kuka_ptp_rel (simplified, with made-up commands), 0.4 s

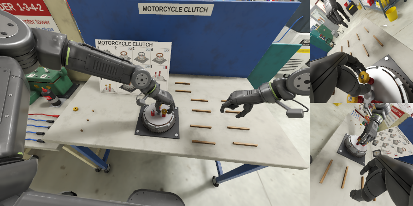R joints 110 79 -107 118 116 -59 -37, 425 -251 152, 0 0 -100, 34 94 0, 27, tips 13 12 105, 12 66 105, 5 37 62, -8 34 55, -18 33 50. L joints 118 26 -129 109 127 -25 -28, 451 0 99, 0 1 -100, -13 99 1, 27, tips 13 -19 104, 20 -59 105, 5 -59 105, -9 -35 51, -18 -34 46. Torso joints 691. Base. Camera 132 8 509, 66 7 -75, 10 -99 0

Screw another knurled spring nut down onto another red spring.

R: PTP_REL {A1 0.05, A2 -0.38, A3 0.03, A4 -0.07, A5 -0.07, A6 0.01, A7 0.35}
R: GRIP(26.8)
L: PTP_REL {A1 10.51, A2 -9.84, A3 -11.86, A4 4.60, A5 -14.16, A6 13.75, A7 33.08}
L: GRIP(27.9)
L: SET_index({index_x 0.0, index_y -1.3, index_z 0.0})
L: SET_ring({ring_x 0.1, ring_y 0.8, ring_z 2.8})
L: SET_little({little_x 0.6, little_y 1.4, little_z 2.0})
